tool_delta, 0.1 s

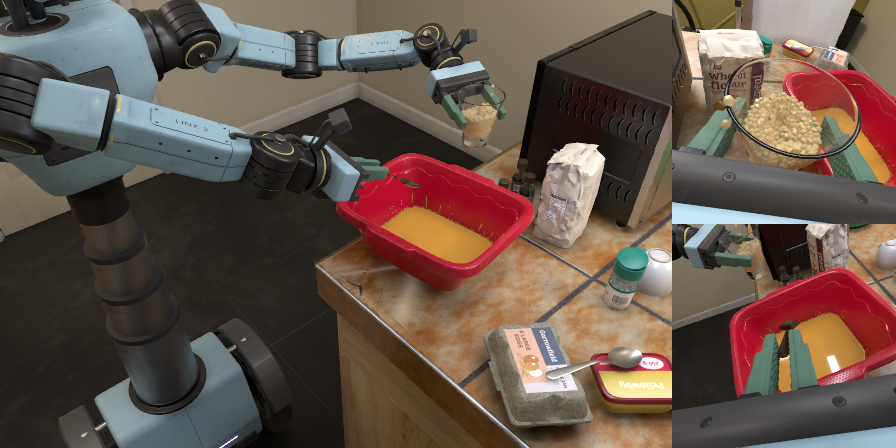R 42 487 736, 72 43 55, 57 8 -81, 11. L 256 522 959, 35 34 -87, -93 0 -37, 76. Camera 716, -3 63 78, 100 4 0

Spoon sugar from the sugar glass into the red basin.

R499497500501497491489 L483486502517500494496
